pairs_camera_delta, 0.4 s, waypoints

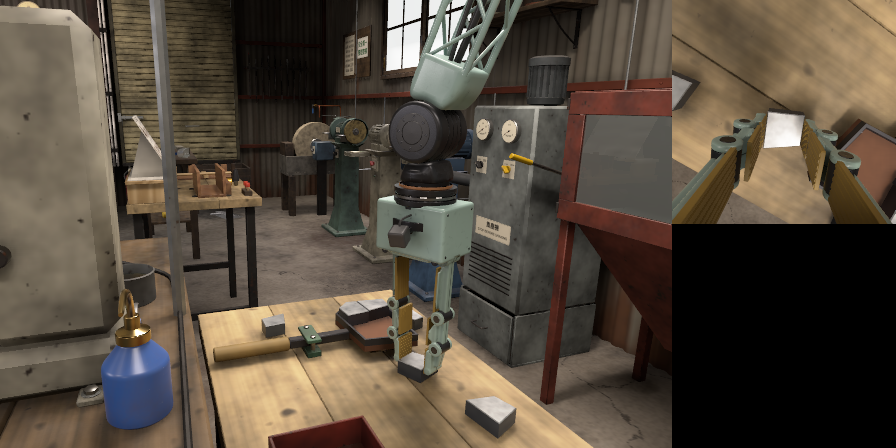R 129 198 769, 0 97 23, -71 -17 68, 43. Base. Camera 413, 1 -97 -23

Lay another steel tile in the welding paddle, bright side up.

position x=-2 y=-25 z=-4 rotation rx=+0.0 ry=+2.4 rz=+0.6 grip=-11 | base forward=+0 left=+0 turn_left=+0.0
